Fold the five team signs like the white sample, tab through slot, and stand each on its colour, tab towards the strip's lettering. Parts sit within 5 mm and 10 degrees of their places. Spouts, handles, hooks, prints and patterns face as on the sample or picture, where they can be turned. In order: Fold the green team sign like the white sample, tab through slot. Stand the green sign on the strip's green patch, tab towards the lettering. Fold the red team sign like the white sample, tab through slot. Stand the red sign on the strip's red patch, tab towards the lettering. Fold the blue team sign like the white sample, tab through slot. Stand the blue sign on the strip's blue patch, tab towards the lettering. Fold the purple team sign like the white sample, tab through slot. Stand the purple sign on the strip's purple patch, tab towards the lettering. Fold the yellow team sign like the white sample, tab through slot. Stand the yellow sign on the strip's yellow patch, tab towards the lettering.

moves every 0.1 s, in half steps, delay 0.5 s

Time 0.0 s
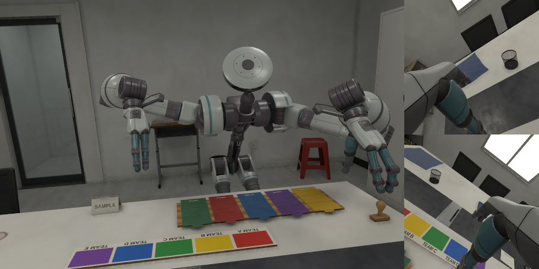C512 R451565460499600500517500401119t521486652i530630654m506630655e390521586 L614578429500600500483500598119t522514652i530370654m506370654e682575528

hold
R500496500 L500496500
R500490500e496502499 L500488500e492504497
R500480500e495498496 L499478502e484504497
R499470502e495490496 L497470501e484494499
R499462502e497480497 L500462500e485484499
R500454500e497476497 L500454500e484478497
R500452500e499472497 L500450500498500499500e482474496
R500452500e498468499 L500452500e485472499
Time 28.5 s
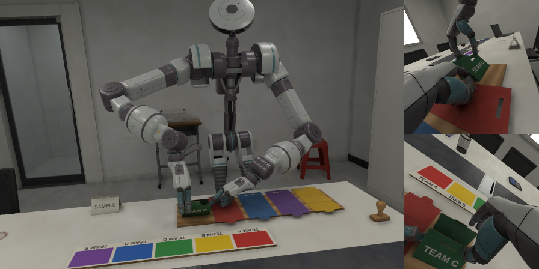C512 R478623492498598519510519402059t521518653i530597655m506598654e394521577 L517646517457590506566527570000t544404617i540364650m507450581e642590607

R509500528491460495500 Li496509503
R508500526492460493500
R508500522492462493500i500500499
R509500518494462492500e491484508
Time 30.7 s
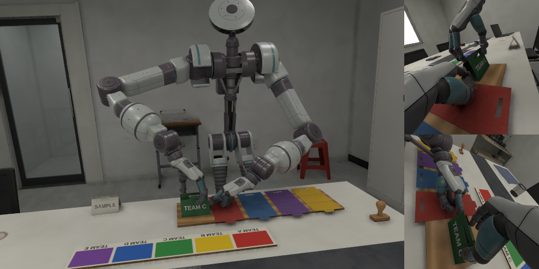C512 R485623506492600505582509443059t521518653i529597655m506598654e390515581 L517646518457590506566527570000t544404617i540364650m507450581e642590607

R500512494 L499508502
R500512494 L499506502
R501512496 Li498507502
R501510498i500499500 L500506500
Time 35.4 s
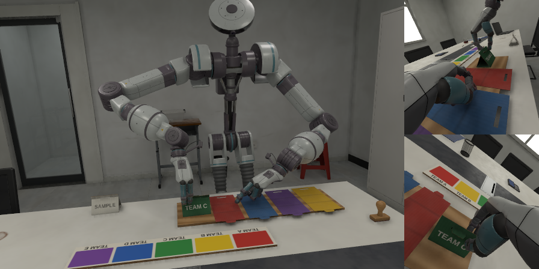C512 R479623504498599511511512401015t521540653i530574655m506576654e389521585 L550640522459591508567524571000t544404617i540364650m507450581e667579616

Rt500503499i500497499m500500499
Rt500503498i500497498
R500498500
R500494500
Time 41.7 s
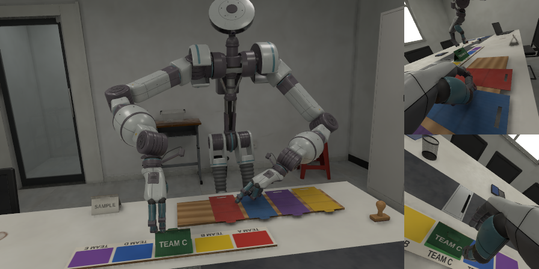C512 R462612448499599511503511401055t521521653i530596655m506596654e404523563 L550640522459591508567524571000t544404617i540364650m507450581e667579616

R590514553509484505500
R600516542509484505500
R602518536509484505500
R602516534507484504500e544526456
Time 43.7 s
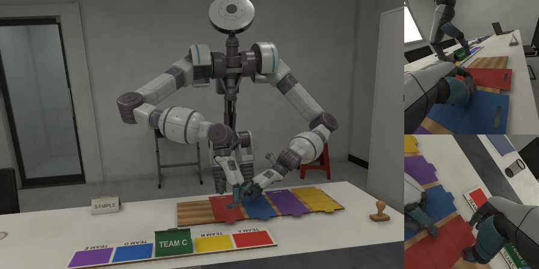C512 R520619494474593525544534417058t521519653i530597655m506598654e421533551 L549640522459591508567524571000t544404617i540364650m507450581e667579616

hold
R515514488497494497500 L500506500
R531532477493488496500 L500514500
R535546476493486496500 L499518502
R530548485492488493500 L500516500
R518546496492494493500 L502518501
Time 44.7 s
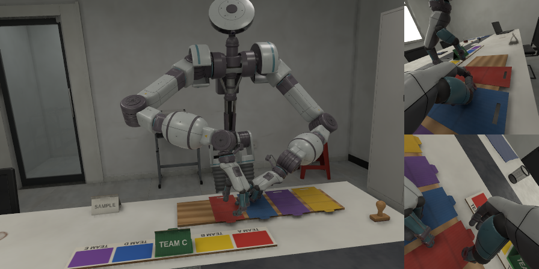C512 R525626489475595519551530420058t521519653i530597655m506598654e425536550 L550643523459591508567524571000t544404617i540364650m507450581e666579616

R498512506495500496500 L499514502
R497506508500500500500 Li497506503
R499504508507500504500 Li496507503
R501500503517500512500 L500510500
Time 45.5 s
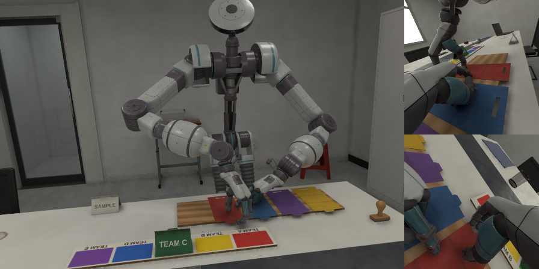C512 R527635491481598511554520418058t521519653i530598654m506598654e424542553 L550646523457590506566526570000t544404617i542358647m507450581e666580617

R498472506i501495500 Li495512504
R496472511496500499500 Li495514504
R496472518490500492500i501494500e468484515 L501512503i494514504
R496472526485506489500i501494500 Li494512504
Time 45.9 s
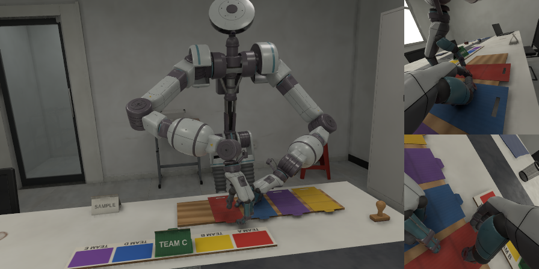C512 R528634491471592526551538423059t521519653i529600654m506598654e431541547 L550646523457590506566527570000t544404617i542359648m507450581e666581618

R496470530481512487500 L502514501i494513504
R493476540479518487500i500495500 Li494511504
R492478542479524487500 Li494512504
R487484546479528489500i500498500 Li494512504
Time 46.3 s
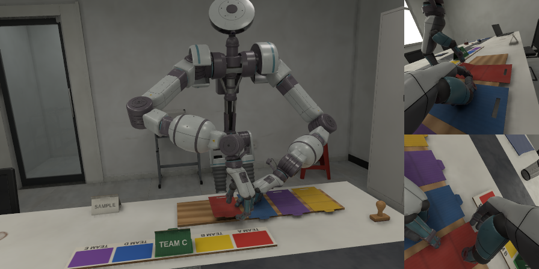C512 R527629492469591528550540423059t521519653i530599655m506598654e433538545 L549646522457590506566527570000t544404617i541363649m507450581e666580617

R482492549478530490500i499500500
R478496552479532487500
R477500551480530483500i500501500e459514552 L502516501
R476500553479528482500e461512552 Li495511504
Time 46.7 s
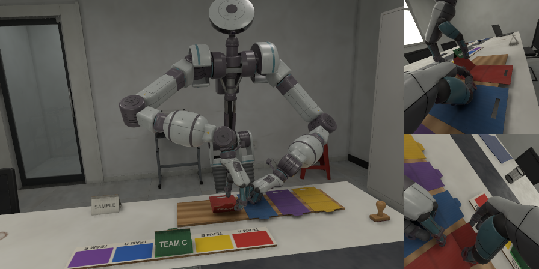C512 R527623498480597516545524414057t521519653i530594655m506598654e423537552 L549646523456590506566528570000t544404617i541364649m507450581e665580617

R478498552478524484500i500501499
R483496551477516488500 Li495511504
R489500547479510493500i500501499 L503518499i495510504
R493508540482504496500i500501500
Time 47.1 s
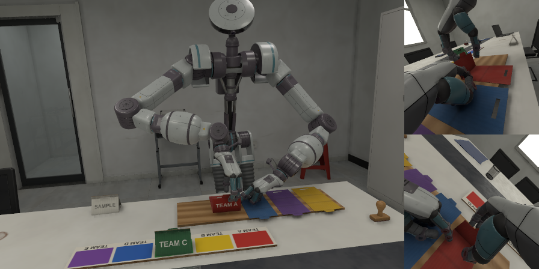C512 R524621508492600504525506403057t521519653i530595655m506598654e414541562 L549646522456590506566528570000t544404617i540365649m507450581e665580617

R496514530485500499500 Li495509503
R497520522487500500500i500500501 L502518501
R499522516490500499500
R498522512492500499500 Li495508503
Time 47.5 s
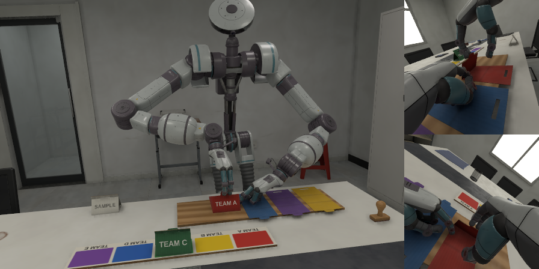C512 R520620518502599488511488401058t521519653i530596654m506598654e406543574 L549645522456590505566528570000t544404617i540365650m507450581e665580617

R499520510494500500500
R499518508494500500500i500499500e503508505
R499520508m500499501 Li495507502
R499522510498500499500m500498501
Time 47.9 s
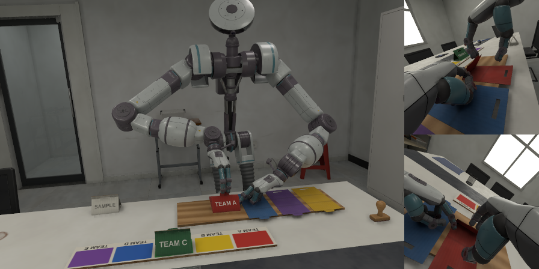C512 R519622524503597477509477403058t521519653i530598655m506598654e404547580 L549645522456590505566528570000t544404617i540365650m507450581e666580617

R499524516498502499500 Li495506502
R499520529500506500500m500499500 Li494507502
R504516539502512501500
R509520537506516500500
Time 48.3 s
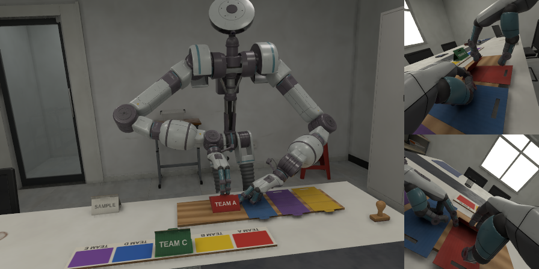C512 R519625526503596471509471405059t521519653i530598655m506599654e404550582 L549645523456590505566528570000t544404617i540365650m507450581e666580617

R513524523510518501500e532536494
R512522508510514501500
R511514499508508501500
R503508497 Li495507503
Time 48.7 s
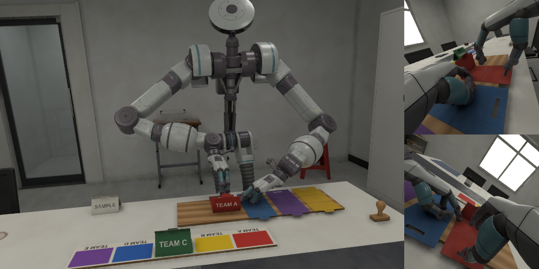C512 R519629531503595470506470405058t521519653i530597655m506597655e405552585 L549646522456590505566528570000t544404617i540364650m507450581e666580617

hold
R499502497502500501500
Li496507502
R501500498
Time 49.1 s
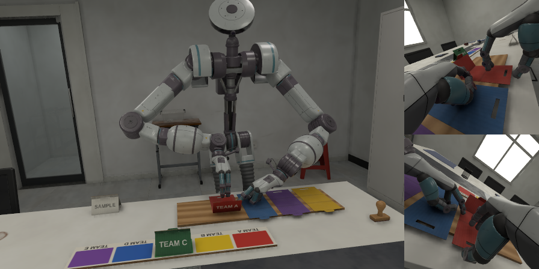C512 R521633536500597476496476403058t521519653i530597655m506597655e410559585 L549646522456590505566528570000t544404617i540364650m507450581e665581617

R501502498
R499506496503502499500 L501516504
R498512493504504499500 L502516507
R499512491 L502516507
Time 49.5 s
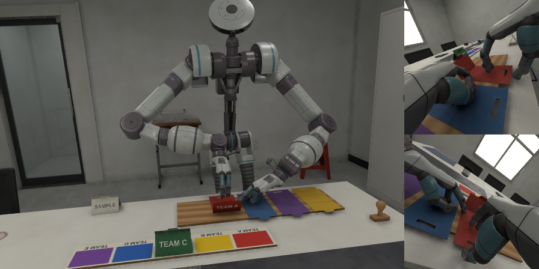C512 R521634536499597477495477403058t521519653i530597655m506597655e411560584 L549646523456590505566528570000t544404617i540364650m507450581e666581617

R501508492497502501500
R499500496487500502500
R499498502474500502500
R501496504463500502500e508522520 Li497509504
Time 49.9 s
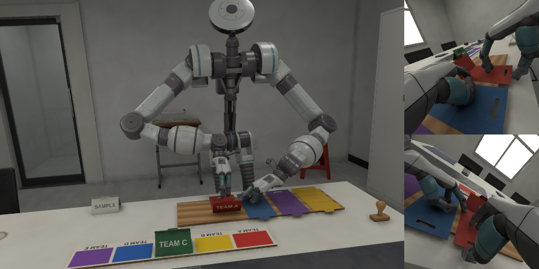C512 R521635535499598479494479403058t521519653i530597655m506597655e411560584 L549646523456590505566528570000t544404617i540364649m507450581e666581617

R499494508461500502500 Li497510504
R500490506463500502500t501503501
R502486507470500503500 Li497511504
R502478501480500502500t501505500
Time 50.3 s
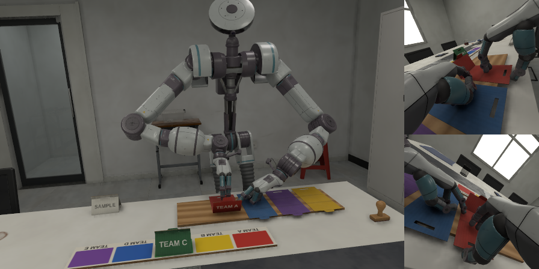C512 R521635534498597474493474404059t521517653i530597655m506597655e412561584 L549646523457590505566528570000t544404617i539362649m507450581e666581618

R500472494 Li497511504
R501466485501500498500e494486485
R499462477507500498500t501506500e492478478 Li498512504
R501462466513500500500
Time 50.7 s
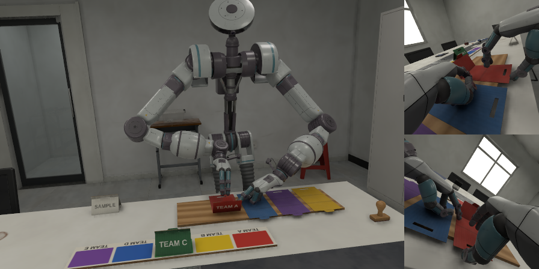C512 R521632535497587451494451413061t521516654i530597655m506597655e414566589 L549646523457590505566528570000t544404617i539362649m507450581e666580618

R501464458517500499500t502506500
R502470456522500499500t501504499
R500478456523500499500 Li497512504
R494484456525498500500t500501499
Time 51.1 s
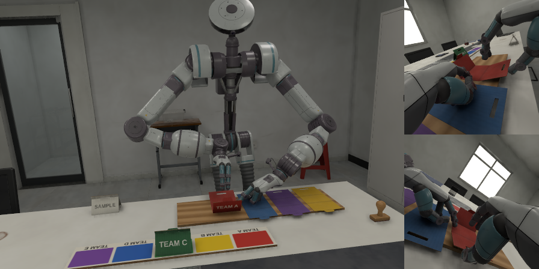C512 R522626534497585447494447415060t521516653i530597655m506597655e414566589 L549646523457590505565528570000t544404617i539362649m507450581e666581618

R486490453526494498500t500499500e480452472
R473490447522492497500e470442477 L499516502
R465488440517490499500t500498500e465438486
R462492437513488500500e466444493 Li496513504
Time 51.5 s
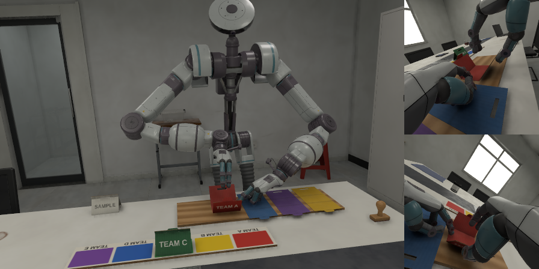C512 R522619527497591459494459409054t522522653i530597655m506597655e412560584 L549646523456590505565528570000t544404617i540363649m507450581e666581618

R463496435511488499500t499498500e472448495
R467508441511490499500e479462495 Li496512503
R475510443511492499500e488470492 L501516503
R485518451519494500500
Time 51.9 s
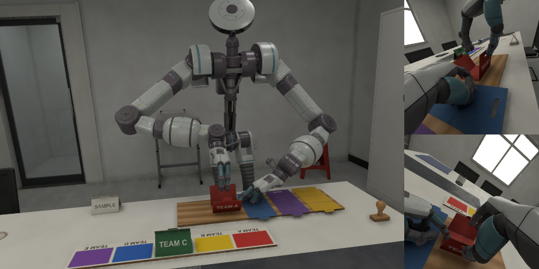C512 R518617517499597475497475403055t522521653i530597655m506597655e408551578 L549646523456590505565528571000t544404617i541363650m507450581e666581618

R492518455527496503500
R498522468535498503500
R501520477537500502500 Li496512504
R501514485537500504500
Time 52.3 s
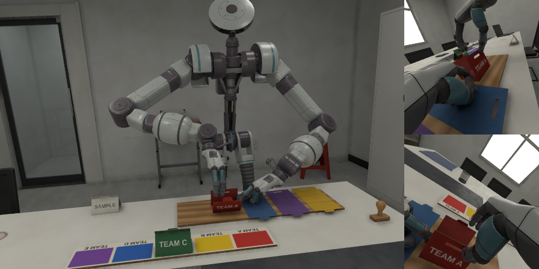C512 R511617505501599483505483402058t522519653i530597655m506597655e403541577 L549646523456590505565528570000t544404617i540364649m507450581e666581618

R502510494533498503500
R504504506524484504500 Li496512504
R509500516512470502500t499500501e501484485
R513496523502462501500
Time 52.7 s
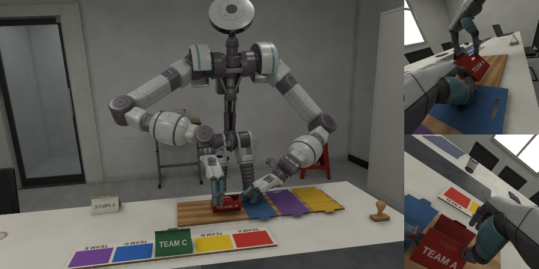C512 R510621498500600504508504400058t521519653i530597655m506597655e405538571 L549646523456590505565528570000t544404617i540364649m507450581e665580618

R511496529498462499500 Li496511504
R511494529495460496500t501501500
R509498528493460496500
R510500527492462493500
